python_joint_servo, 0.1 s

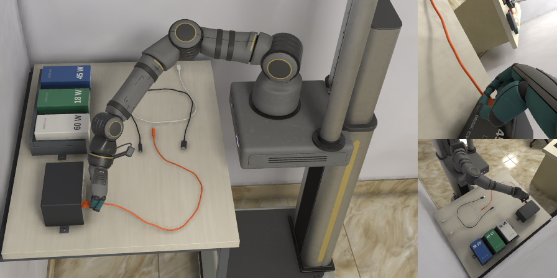R joints 18 81 63 75 -50 30 -62, 564 263 44, 30 0 -95, -2 100 0, 0, tips 17 31 90, 16 44 92, 5 37 54. Torso joints 575. Base. Camera 414 1276 1281, -10 -71 -70, -99 9 5
arm.servo_j([0.311, 1.420, 1.097, 1.308, -0.876, 0.516, -1.077])
arm.gripper.move(0.000)
arm.move_thumb(0.017, 0.031, 0.090)
arm.move_index(0.016, 0.044, 0.092)
arm.move_middle(0.005, 0.037, 0.054)
torso.move(0.575)
base.move(0.000, 0.000, 0.000)

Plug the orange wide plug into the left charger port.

arm.servo_j([0.308, 1.431, 1.102, 1.280, -0.874, 0.524, -1.092])
arm.move_thumb(0.016, 0.042, 0.085)
arm.move_index(0.019, 0.033, 0.085)
arm.move_middle(0.005, 0.037, 0.053)
